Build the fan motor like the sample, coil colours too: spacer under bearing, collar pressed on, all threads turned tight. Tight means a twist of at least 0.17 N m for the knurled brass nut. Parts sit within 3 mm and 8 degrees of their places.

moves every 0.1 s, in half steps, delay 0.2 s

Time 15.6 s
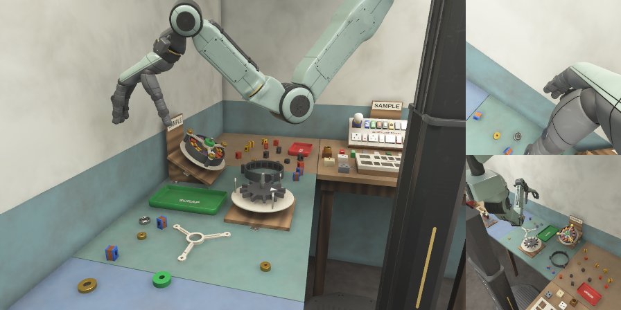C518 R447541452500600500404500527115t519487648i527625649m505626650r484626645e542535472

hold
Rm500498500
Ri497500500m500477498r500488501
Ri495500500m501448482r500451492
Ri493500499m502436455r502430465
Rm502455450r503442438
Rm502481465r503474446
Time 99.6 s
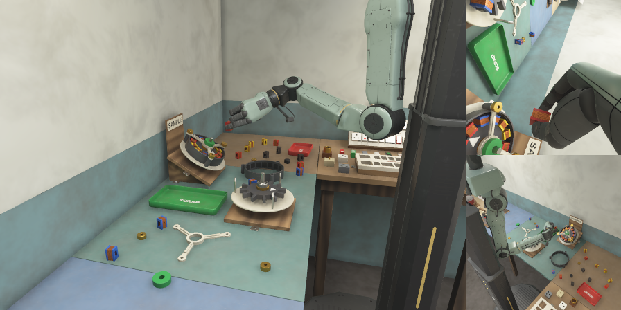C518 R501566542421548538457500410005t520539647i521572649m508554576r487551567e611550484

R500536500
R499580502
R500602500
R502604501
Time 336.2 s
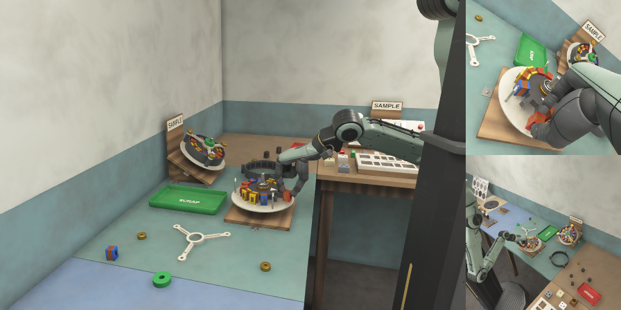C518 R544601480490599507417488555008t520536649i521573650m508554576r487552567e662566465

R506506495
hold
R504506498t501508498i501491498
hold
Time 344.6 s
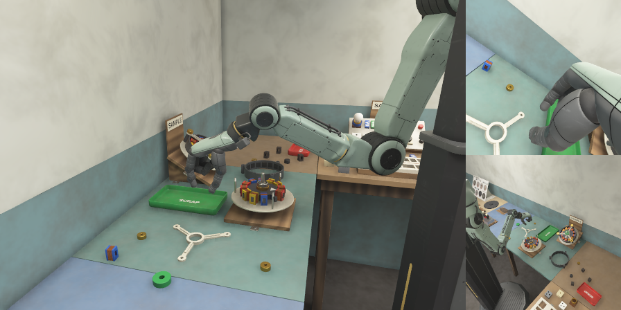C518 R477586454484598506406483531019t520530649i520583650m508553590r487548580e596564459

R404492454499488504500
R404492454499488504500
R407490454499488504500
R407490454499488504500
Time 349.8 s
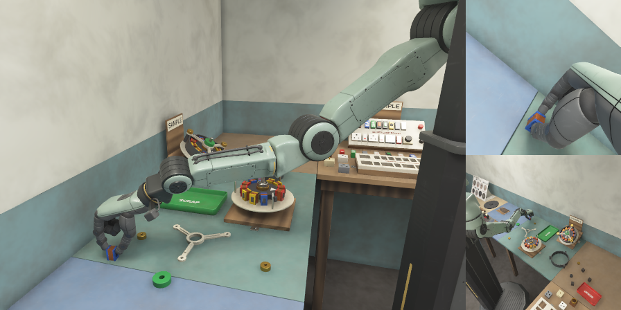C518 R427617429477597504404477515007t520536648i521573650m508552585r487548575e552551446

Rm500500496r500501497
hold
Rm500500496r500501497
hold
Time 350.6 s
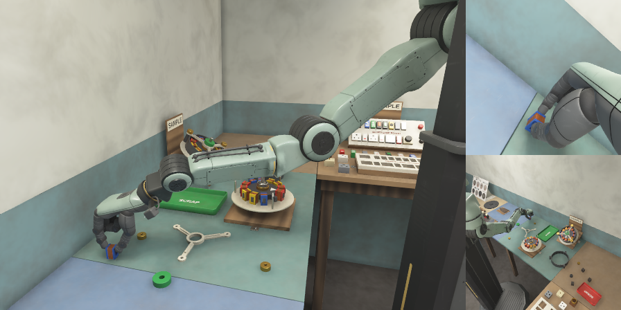C518 R427615429477597504404477515008t520537649i521573650m509553577r487550568e552551446

R503480500e500478500
Re500492500
hold
hold
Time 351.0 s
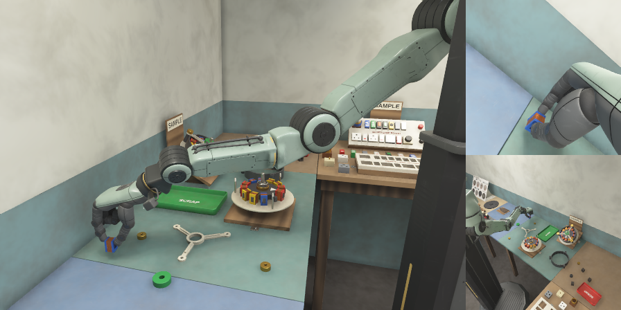C518 R427610429477597504404476515008t520537649i521573650m509554576r487552567e552546446

hold
hold
R514484505500504500500
R529470512500506500500
R545470517500510500500
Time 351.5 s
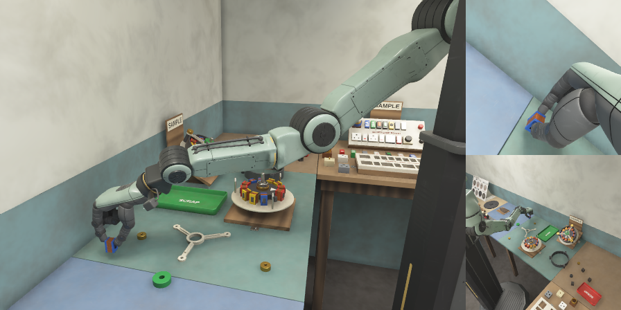C518 R427610429477597504404477515008t520537649i521573650m509554576r487552567e554548446

R557478521500514500500
R566482523500514500500
R573482526498518499500
R584482532500520497500
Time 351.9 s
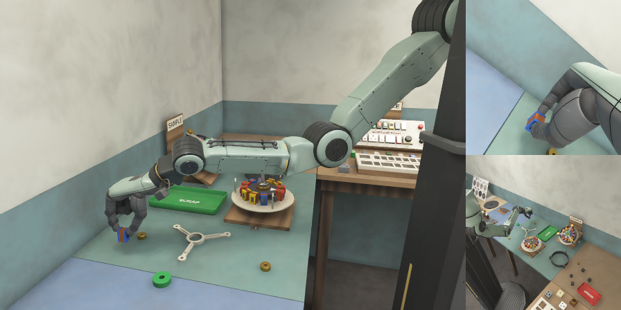C518 R438604433477597505406476523008t520537649i521573650m509554576r487552567e566561448

R593482533501522498500
R596480536501524498500
R596480536501524498500
R596480536501522498500
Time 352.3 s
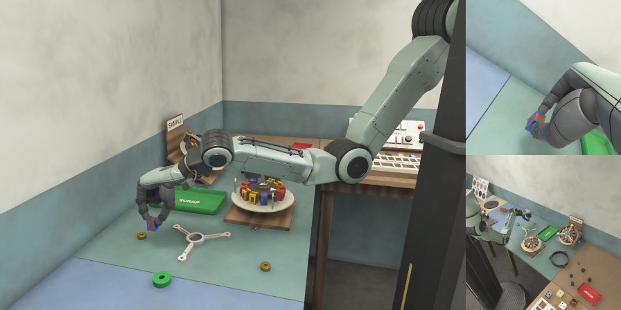C518 R457600440478597508410476538008t520537649i521573650m509554576r487552567e581572451

R596480536501522498500
R598478537501524498500
R598480537500524497500
R596480536501524496500
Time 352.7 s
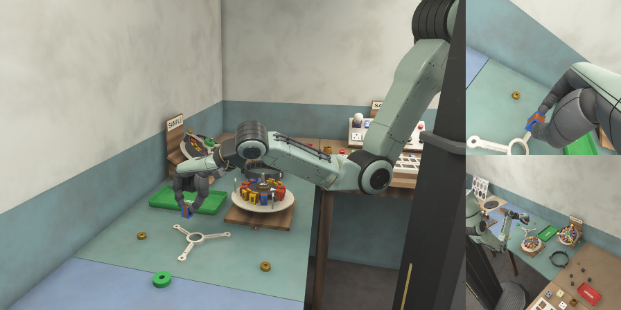C518 R478595448479597512418476552008t520537649i521573650m509554576r487552567e596579453

R596480536502524497500
R596480536501524498500
R595480537500524497500
R596480536500524497500
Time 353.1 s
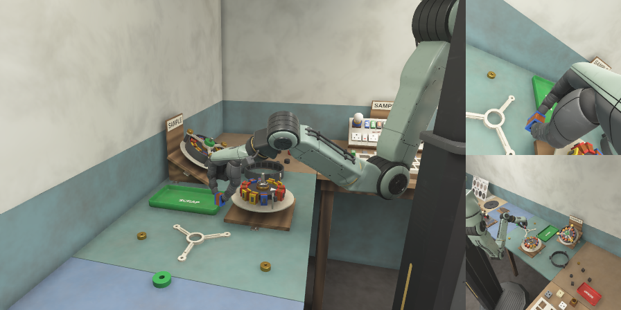C518 R500591457482597515429476566008t520537649i521573650m509554576r487552567e608583456

R596480536501524498500
R595480537502524497500
R592490535501522496500
R582506530501520498500
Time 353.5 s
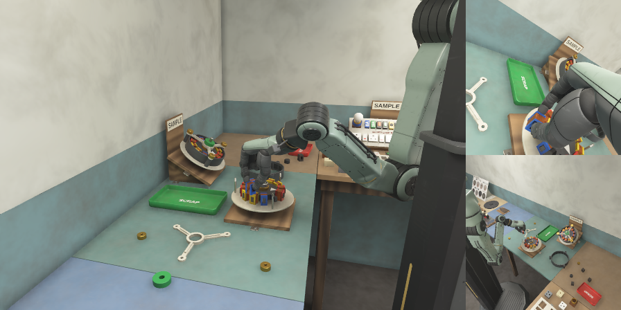C518 R521586465485597518441477577008t520537649i521573650m509554576r487552567e619585460

R560526523501516498500
R530544513
R512550504501504498500
R504548501501502498500
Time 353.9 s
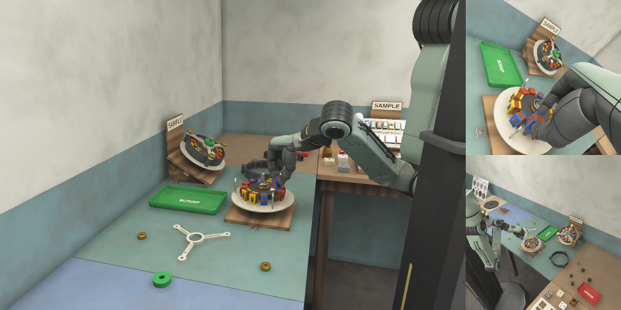C518 R537589471488597520451477584008t520537648i521573650m509554576r487552567e631586464

R500542500
R500538500
R500526500
R500512500
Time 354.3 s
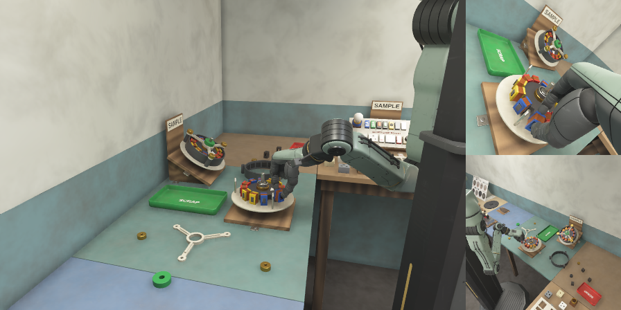C518 R538599471489597520452477585008t520537648i521573650m509554576r487552567e635586466

hold
hold
hold
R499498502497502498500
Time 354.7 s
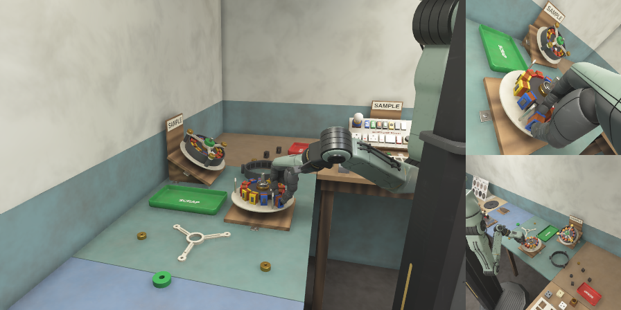C518 R538602471489597520452477585008t520537648i521573650m509554576r487552567e636586466

R498498503492502497500
R496500505491504496500
R496500505491504496500
R496500505492502497500
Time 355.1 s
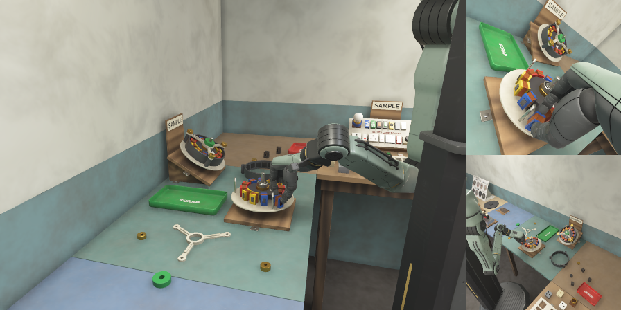C518 R537602471491598516453482586008t520537648i521573650m509554576r487552567e634586465

R496502505497502498500
R497502508
R496502509
R494502511
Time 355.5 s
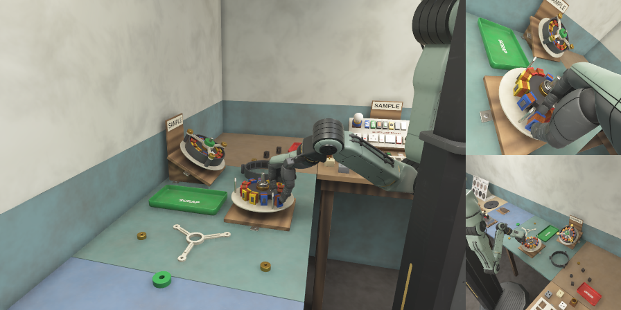C518 R537601472493599513454485588008t520536649i521573650m509554576r487552567e632586465

R494502511
R494502511
R494502511
R494502511
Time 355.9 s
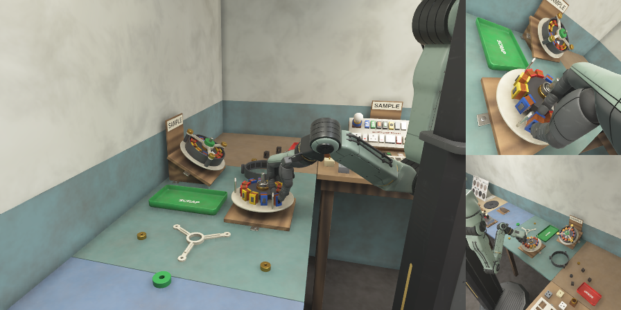C518 R536601474493599513454485588008t520536649i521573650m509554576r487552567e632586465

R494502511
R494502511
R494502511
R494502511497500498500
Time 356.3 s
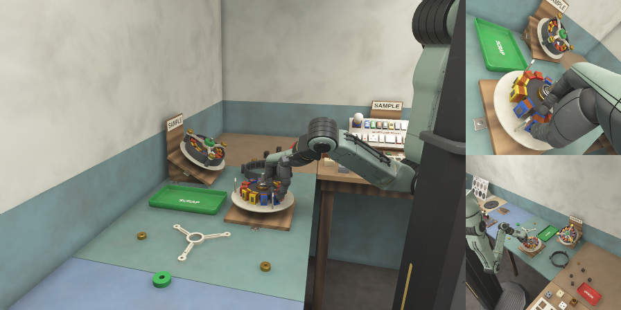C518 R534601476493599513454485588008t520536649i521572650m509554576r487552567e632586464

R494500511491500496500
R494500508491500496500
hold
hold
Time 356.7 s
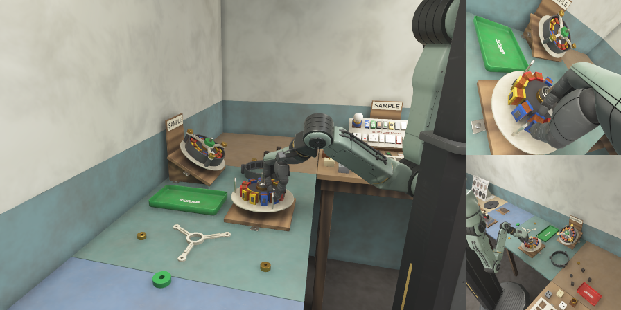C518 R534601478495599509454490588008t520535649i521571650m509554576r487552567e630586464

R500500500t501510498i500496499
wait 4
R500500500
hold
hold
hold
Rt501506498i500497499
R499502502t500501500i500499500
R498502503t500499500i500501500
hold
Rt500500499i500502500
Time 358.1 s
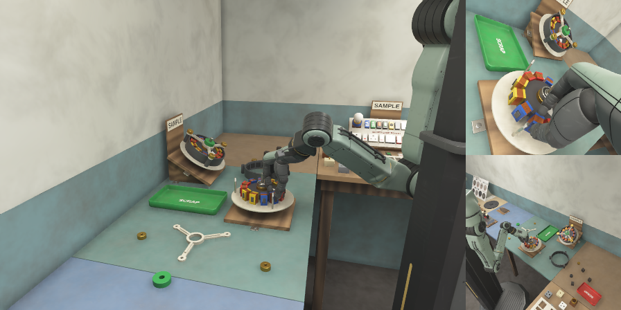C518 R533601478495600508454490588010t519534649i521571650m509554576r487552567e629586464

Rt500500499
Rt500497500i499505500
Rt500494500i498512500m500498504r500498504
Ri498514500m500499504r500497508
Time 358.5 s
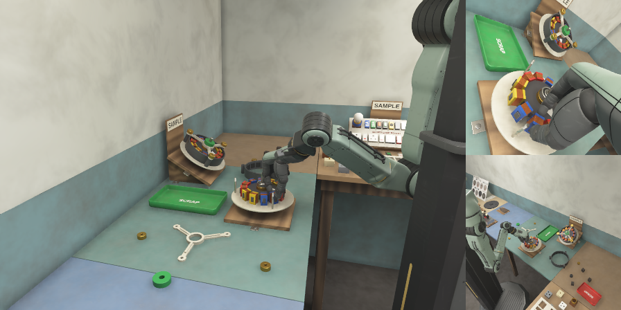C518 R533601478495600508454491588012t519532649i521572650m509554576r487552567e629586464

Rt500498500i498511500m499499509r500497508
Rt500502500i498510501m499501506r500499507
R499502502i499508501m500500504r500499505
Ri499508501m500500503
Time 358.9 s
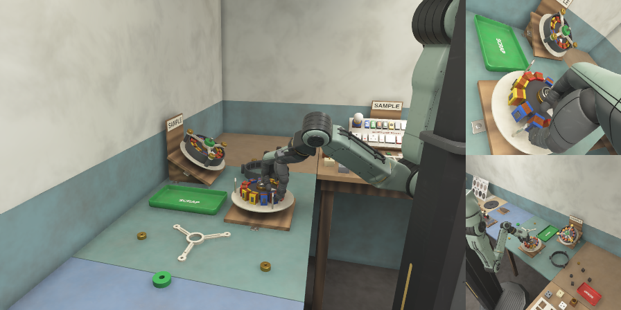C518 R533601478495600508454491588021t519527649i520582649m508552583r487549575e629586464

Rm500500503
R498494503r500500501
R498474503m500500503
R498452503
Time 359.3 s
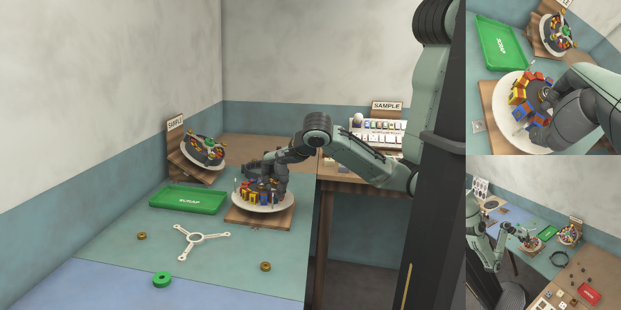C518 R534601478495600508454490588019t519530649i520583649m508552587r487548579e629586464

R499430502i499503501
R500422500i500497500
R500438500i501494500
R500460500
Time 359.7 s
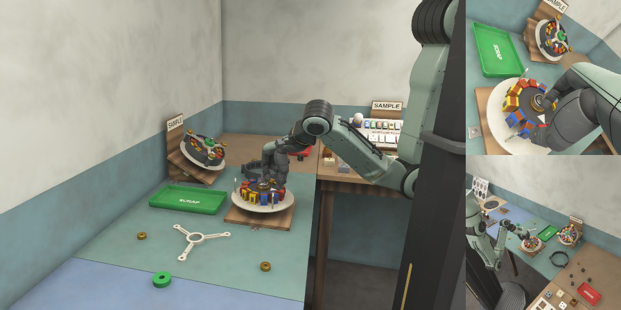C518 R533591478495600508454490588022t519530649i519590650m508552589r487548580e624585463

R500480500i500496500
hold
hold
hold
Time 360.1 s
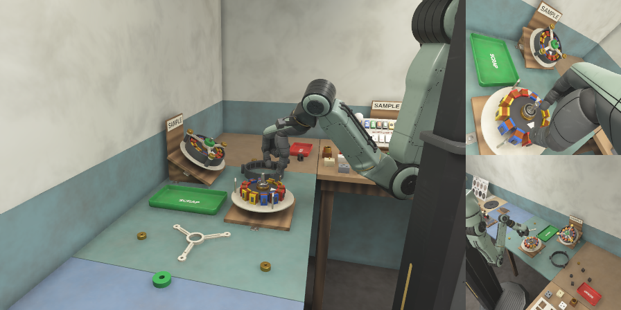C518 R533581478495600508454491588019t519530649i520583650m508552589r487548580e616585461

Ri500501500
Rt500494501i500508501m499501507r500500502
Rt500480502i500522502m498506529r499500521
Rt500466500i503530500m497535552r498519551
Rt500465498i506531498m500564550r497556561
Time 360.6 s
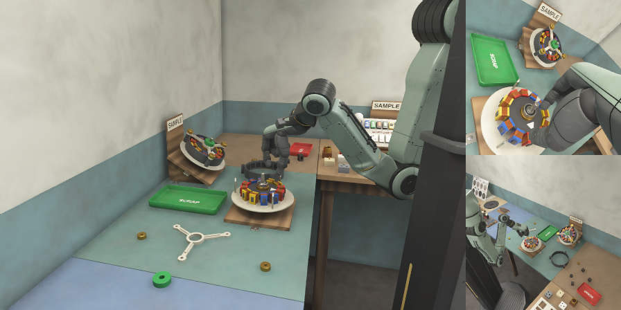C518 R533582478496600508454491588032t519522650i520593652m506552601r487547586e616585461

Ri504519497m499564529r498571540
Rm498533508r499557512
Ri502503499m499516499r500524499
Rr500511499
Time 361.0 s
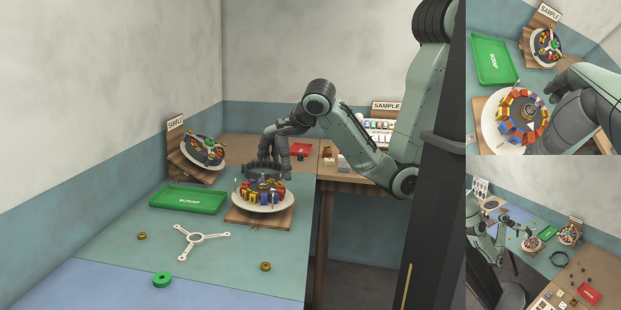C518 R533582478496600508454491588115t519488648i527625649m506619651r484616647e616585461

hold
hold
hold
R500504530498502499500t500505501i500494501m500498500r500498500
R497512560495504496500t500509501i500490501m500495500r500494500
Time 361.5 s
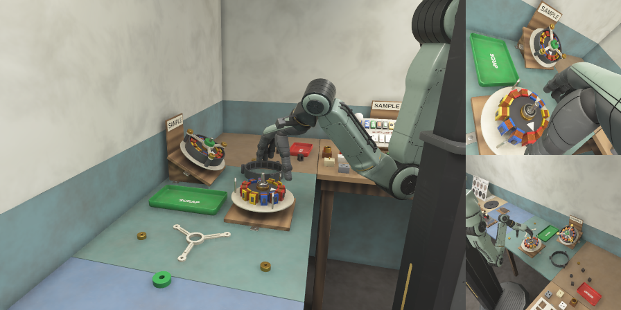C518 R533582478496600508454491588115t519488648i528625649m505626650r484627646e616585461

R497518583492504497500t500511501i500489501m500491500r500491500
R495518595492506497500t500511500i500490500m500490500r500490500
R496520600492506497500t500510500i500490500m500489500r500490500
R497520603492506497500t500510500i500490500m500489500r500490500
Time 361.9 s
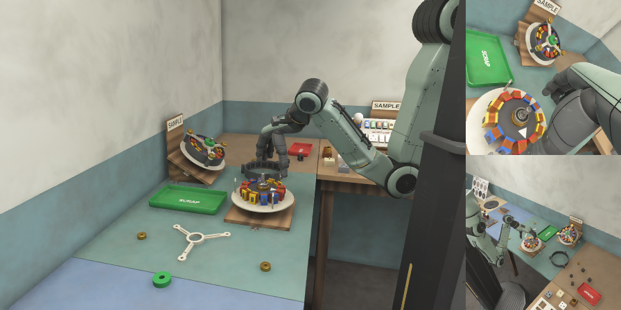C518 R533585492498600504456496590099t519498649i528614650m505619650r484619646e616585465

R497520606492508497500t500511500i500489500m500489500r500490500
R494520609492508497500t500511500i500489500m500490500r500489500
R493522611492506497500t500510500i500489500m500490500r500489500
R495522612492506497500t500509500i500490500m500489500r500489500
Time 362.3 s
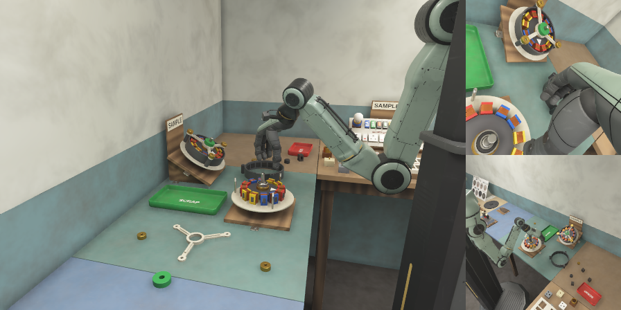C518 R532589515501600496461504592072t519511649i528600650m505605650r484606646e611583472

R496522610492508497500t500508500i500490500m500489500r500489500
R496522610492508497500t500509500i500489500m500489500r500489500
R496524610492508497500t500509500i500495500m500489500r500489500
R494522609492506497500t500504500i500496500m500495500r500494500
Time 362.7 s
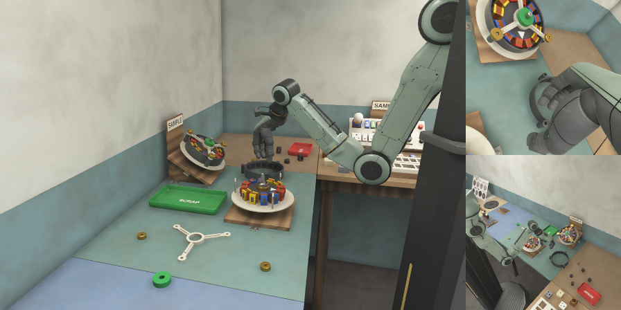C518 R531594539504599488466513593047t519523649i527587650m505591650r484591646e603580483

R494522609492506497500t500503500m500495500r500495500
R493522611491508498500m500499500
R496522610491508498500t500506499i500497500m500498500
R494522609494506498500t500502500i500499500m500499500
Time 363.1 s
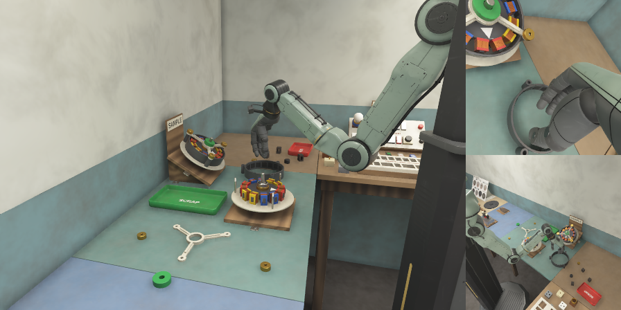C518 R530599563506598480471521593034t519529649i527581650m505582650r484582646e596574498

R495518592496506499500i500501500r500501500
R498512569496504499500t500499500i500501500r500500499
R498506539
R497502513
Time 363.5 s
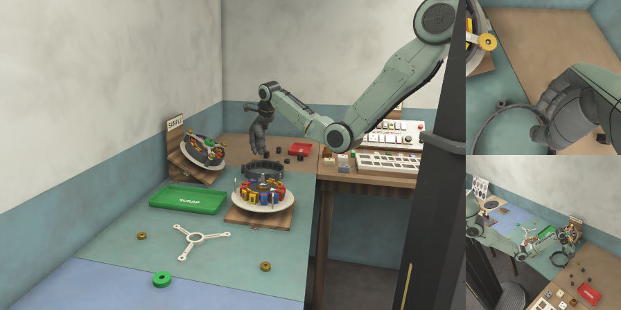C518 R530604584507596473476528593030t519532649i527580650m505581650r484581646e591565512

R499500502503502500500
Rr500500501
R498502499
R498520499
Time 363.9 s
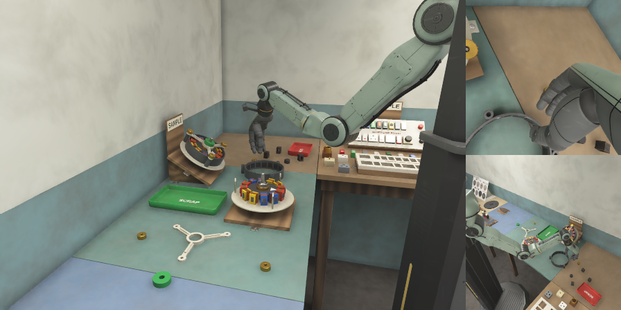C518 R529604588507596473477528593030t519531649i527580650m505581650r484581645e590564513

R498544499
R498554499
R498552499
R498542499502500501500
